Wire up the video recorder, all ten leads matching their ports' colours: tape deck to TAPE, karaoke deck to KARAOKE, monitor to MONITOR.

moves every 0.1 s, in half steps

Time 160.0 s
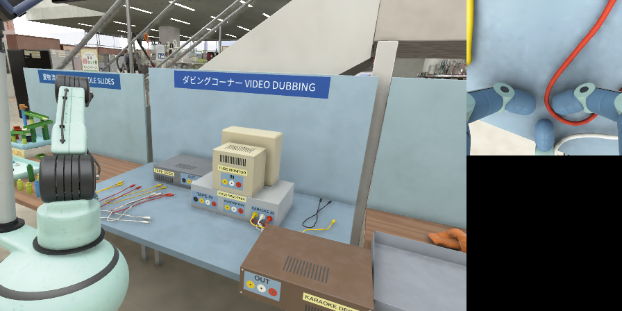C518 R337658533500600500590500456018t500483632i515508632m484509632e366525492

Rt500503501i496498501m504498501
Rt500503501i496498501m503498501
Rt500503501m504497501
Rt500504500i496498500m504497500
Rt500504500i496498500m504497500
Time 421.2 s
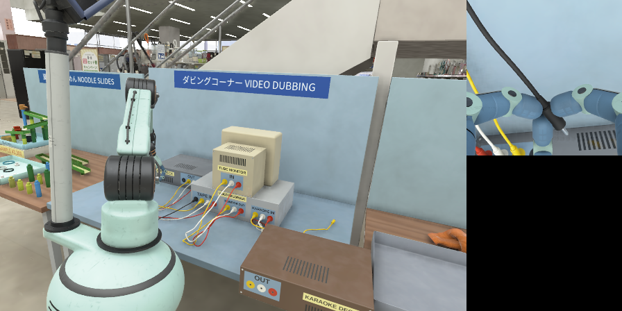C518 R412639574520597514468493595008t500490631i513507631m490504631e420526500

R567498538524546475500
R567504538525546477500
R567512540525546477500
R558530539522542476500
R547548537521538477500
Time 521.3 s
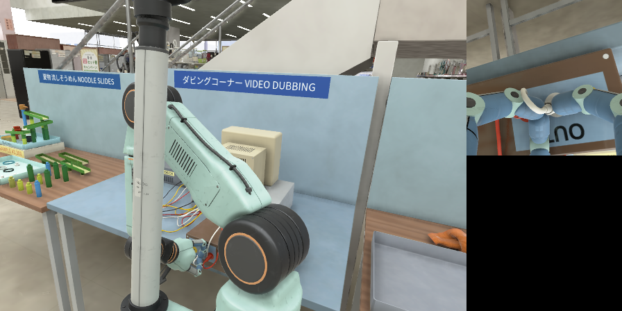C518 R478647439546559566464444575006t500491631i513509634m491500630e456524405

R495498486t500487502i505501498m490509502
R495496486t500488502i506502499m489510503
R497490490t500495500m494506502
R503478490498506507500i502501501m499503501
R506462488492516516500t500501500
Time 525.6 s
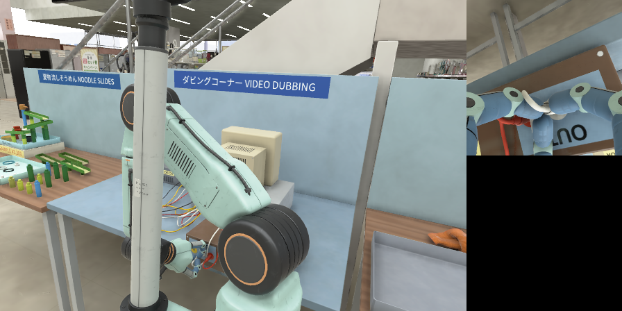C518 R477648439549559565478437574007t500491632i513506633m490504629e455525405

hold
R503502500t500510493
R504500502t500511492i480490484m514493491
R505498504
R509498509i479490483
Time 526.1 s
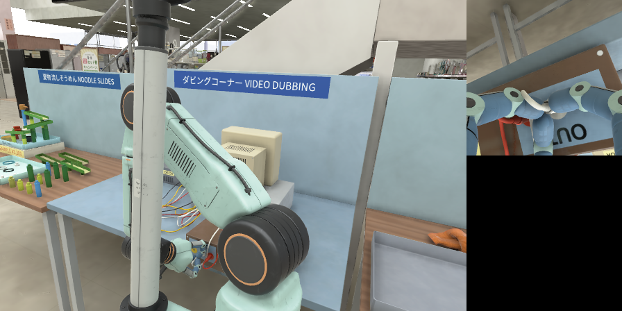C518 R477648439548559565477437574006t500491632i514505634m492504628e456525405

R512498513
R513498515t500512491
R515500517
hold
hold
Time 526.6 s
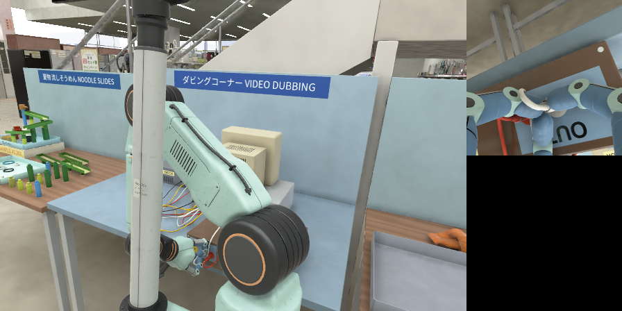C518 R478647441548559565477437574006t500490632i515503633m493502627e457524406

hold
hold
hold
R514502512
R517502517
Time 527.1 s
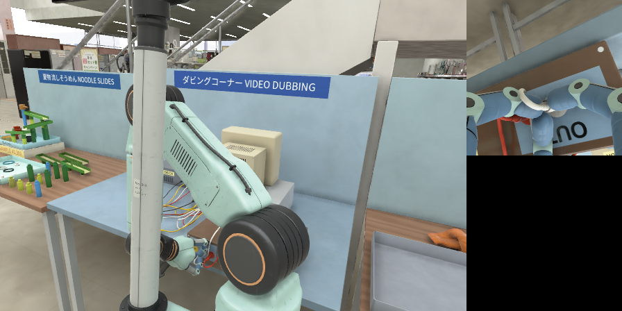C518 R478647442548559565477437574006t500490632i515503633m493502627e458524407

R516502515
R515502511
R511504509
hold
R509504509
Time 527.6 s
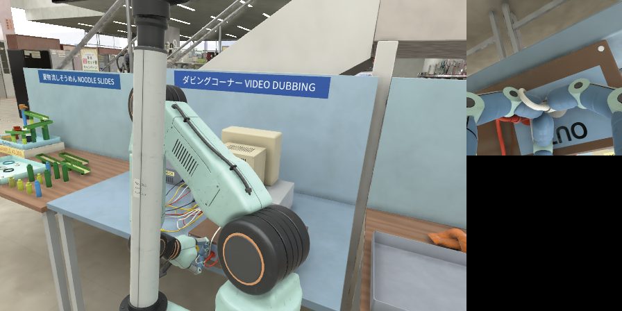C518 R479647443548559565477437574006t500490632i515503633m493503627e459524408

R506502508
R504502502
R502502496i477493484m512495493
R501502492t500507494i484494489m507497497
R499502491t500497498i495500495m497503502
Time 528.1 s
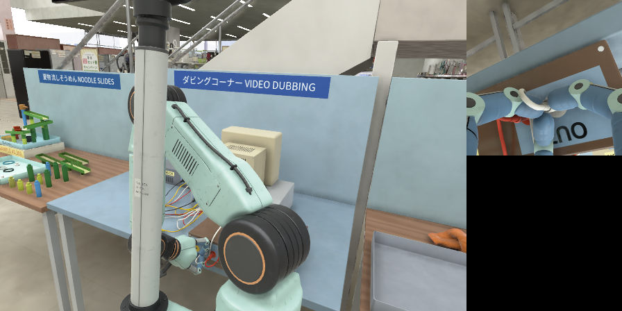C518 R479647442548559565478437574006t500491632i515504634m493504628e458524407

R497502490t500490500i503505498m490506504
R496500491t500488501i504506499m489507504
R497494490t500489501i505507500
R499486491498502501500t500493501i502503501
R503472488492508506500t500496500m499500500
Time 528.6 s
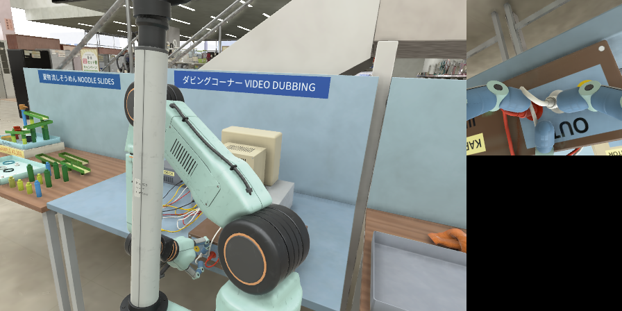C518 R479646440549560564478437575027t500477633i518511632m482511632e457523405

R505458486485516513500t500501500
R501450487480528527500t500503500
R495450489477538539500
R490456493477538544500
R491466494481532539500
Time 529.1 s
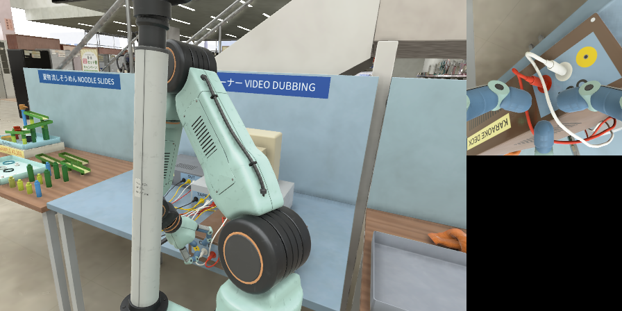C518 R478635436544579542510449586026t500479633i518510633m482510632e477502399

R493480498489520523500
hold
hold
R501500502500500500500
R503502500502498499500
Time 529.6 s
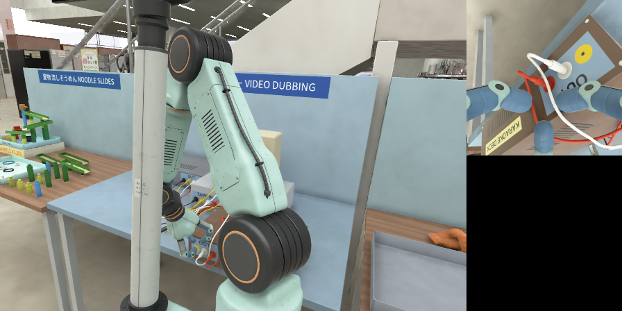C518 R477632435537587532527457587025t500479633i518510633m482510632e483498397

R505514504507488485500
R509530509514476468500
R508546511521466457500
R504554512524460458500
R498554511524464468500
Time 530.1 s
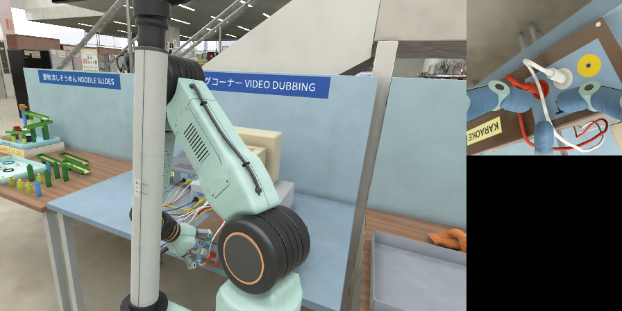C518 R479641438549569553493443582025t500479633i518510633m482510632e466513403

R493548515519474479500
R497534517512486489500t500503498i495497497m504498498
R503520515t500502500i498499500m502499501
R504508509t500504498i494496496m506497497
Rt500498501i501500501m499501501
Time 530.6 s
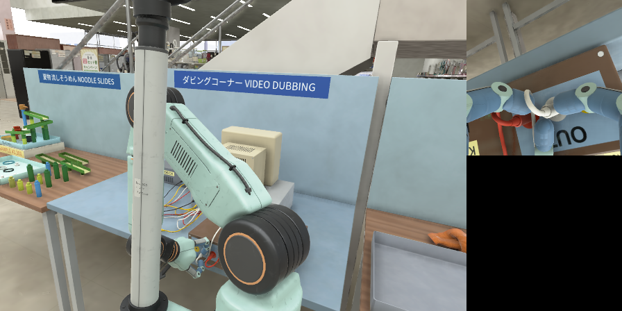C518 R479648442549559565477437574019t500482631i515508631m485509632e457526407

Rt500503499i495497497m505497497
Rt500499502i502502502m498501502
Rt500499502
Rt500502499i497499499m503498499
Rt500503498i495497497m505497497
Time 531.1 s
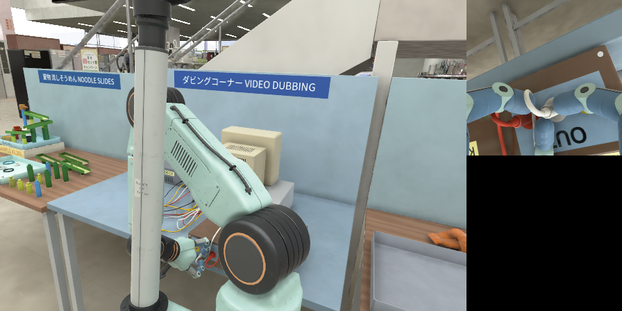C518 R479648442548559565477437574017t500483632i514508632m486508632e457525407

Rt500504498i494496497m506497497
Rt500502500i498498500m503498499
Ri498499500m503498499
Rt500501500i497499499m504498499
R500502500
Ri497498499
Rt500501500
hold
Rm505498498
Rt500501500i496498498
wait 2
R501502502
R502500503t500501499
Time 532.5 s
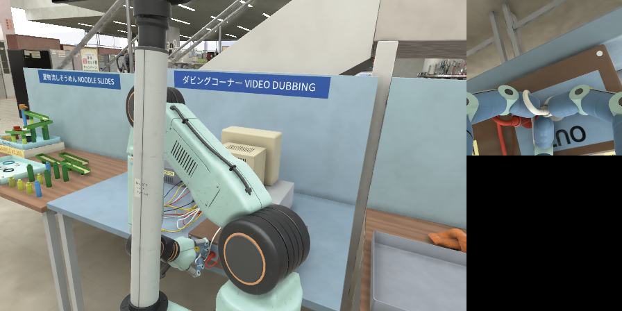C518 R479648442548559565477437574011t500487631i511506631m487507632e457525407

R507498510
R509500516m505498498
R511500519t500503499i494499498m505498498
R511500519i493499498m505498498
R511502515t500505498i493498497m505498498
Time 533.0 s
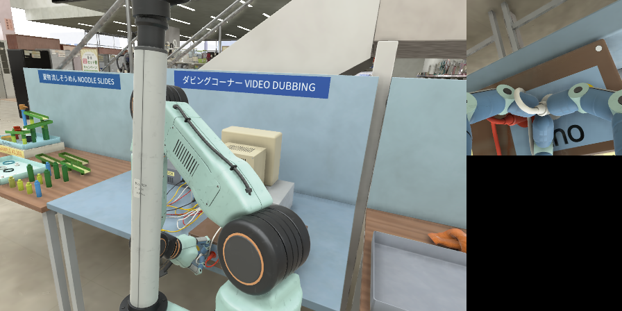C518 R480647444548559565477437574009t500486631i512505631m490505630e459525409

Ri492498496m505498498
Rt500506498i491497495m506497497
Ri490497495m507497497
hold
Rt500507497i489496494m508496496
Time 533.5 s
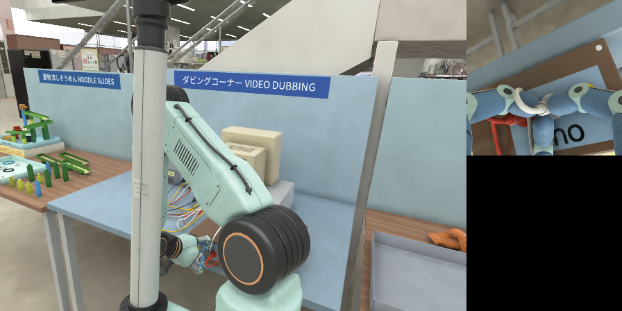C518 R480647445548559565477437574009t500486631i512505632m490505630e460525409

R509504513t500508496i488496493m509496495
R514504519
R514504519i487495492m510495494
Rt500509495i486495491m510495493
R512506516
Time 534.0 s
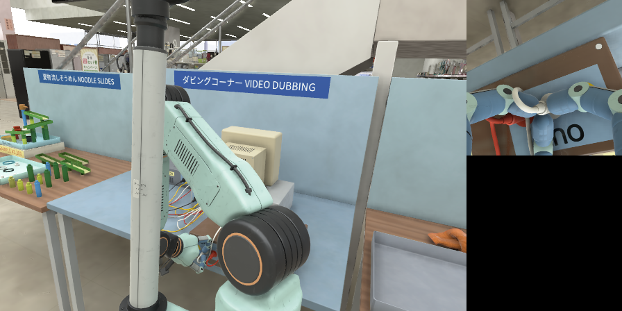C518 R481647445548559565477437574009t500486631i513504631m491504629e460525410

R512508516t500510495i484495490m511495493
R509508516
R508506514t500511494i483494489m512494492
R504506509
R504506502t500512494i483493488
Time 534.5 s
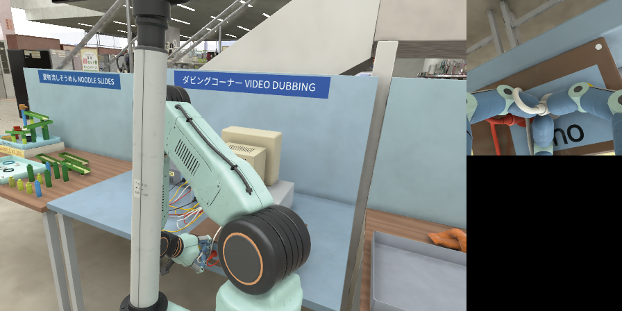C518 R481647445548559565477437574008t500486631i513504631m491504629e460525410

R500506497t500508495i487496491m509496494
R499506496t500500499i496500497m500501500
R498504494t500493502i504504501m493504503
R497502492t500492502i506505501m491505503
R497496492t500492502i507505501m491505503
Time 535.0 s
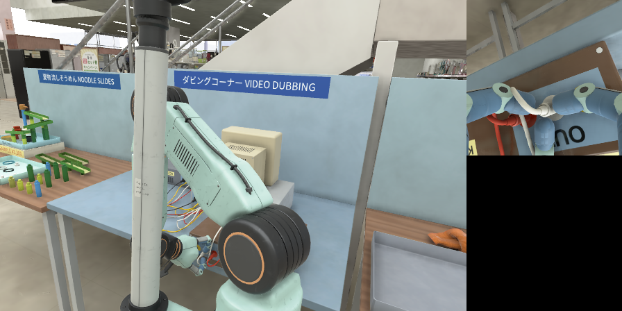C518 R480647444548559565477437574020t500482632i516509632m484509632e459525409

R499488491i504502500m496502501
R505474489493506508500t500496501
R507460485485516513500
R503450483479528525500t500501500
R494448482476536538500t500502500i499500501
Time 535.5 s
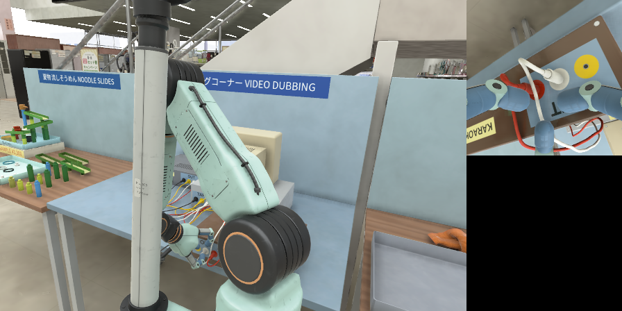C518 R480638439547573550497445583027t500478633i518510632m482511633e468511404

R491454484476536542500
R492462489481532541500
R494480495489520525500
R497494500
R498500501
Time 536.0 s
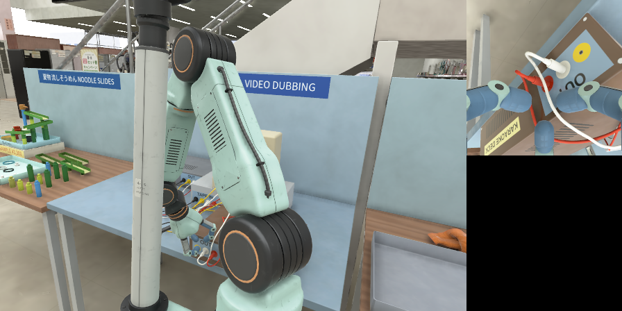C518 R479632437536588533525457587025t500479633i518510633m482511633e484498398

hold
hold
hold
R503514500507488482500
R505530504515474467500
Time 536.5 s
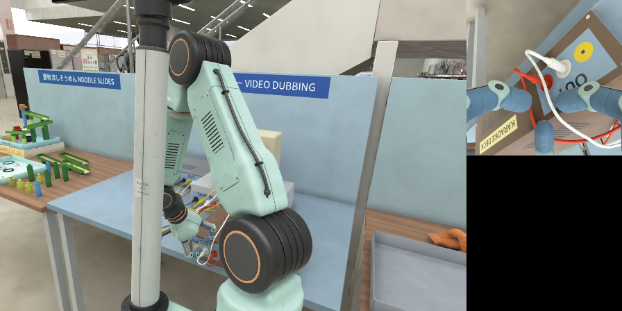C518 R480634437541583538516453587025t500479633i518510633m482511633e482500399

R505544506521464457500
R505552511525460457500
R498554514525466467500
R493548515520476480500
R497534517511486492500t500503498i495497497m505497498
